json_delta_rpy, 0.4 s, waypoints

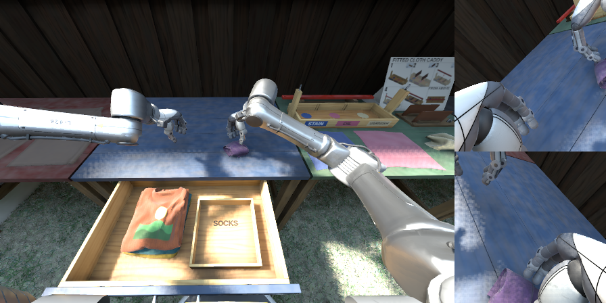R 634 -38 880, -13 -2 -99, 82 56 -12, 44, tips 14 21 134, 25 81 136, 6 81 136, -12 81 132. L 622 201 908, 10 -4 -99, -93 36 -10, 35, tips 14 -25 135, 25 -76 136, 6 -76 135, -12 -77 132. Base. Head 0 45. Camera 137 1 1303, 70 0 -71, 0 -100 0

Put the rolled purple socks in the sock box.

{"right": {"position": {"x": 14.1, "y": 16.4, "z": -6.5}, "rotation": {"roll": -3.1, "pitch": 5.0, "yaw": -3.2}, "thumb": {"thumb_x": -0.3, "thumb_y": -1.1, "thumb_z": 0.0}, "ring": {"ring_x": 0.0, "ring_y": 1.0, "ring_z": 0.0}}, "left": {"position": {"x": 0.4, "y": 0.4, "z": -0.4}, "rotation": {"roll": -0.1, "pitch": 0.0, "yaw": 0.0}, "thumb": {"thumb_x": 0.1, "thumb_y": 0.2, "thumb_z": 0.0}}, "head": {"pan": -0.2, "tilt": -0.1}}
